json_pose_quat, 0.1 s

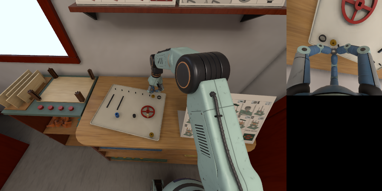R 588 167 94, 1 1 -100, 23 97 1, 16, tips 0 -17 132, 14 7 133, -13 7 132. Base. Camera 46 214 701, 63 3 -77, 5 -100 0
{"arm": {"position": [0.588, 0.167, 0.094], "rotation": [0.003, 0.117, 0.993, 0.004], "gripper": 0.016, "thumb": [0.000, -0.017, 0.132], "index": [0.014, 0.007, 0.133], "middle": [-0.013, 0.007, 0.132]}, "base": [0.000, 0.000, 0.000]}

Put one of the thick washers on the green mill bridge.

{"arm": {"position": [0.589, 0.111, 0.112], "rotation": [-0.001, 0.129, 0.992, 0.003], "gripper": 0.001, "thumb": [0.000, -0.012, 0.129], "index": [0.009, 0.003, 0.129], "middle": [-0.008, 0.003, 0.129]}}
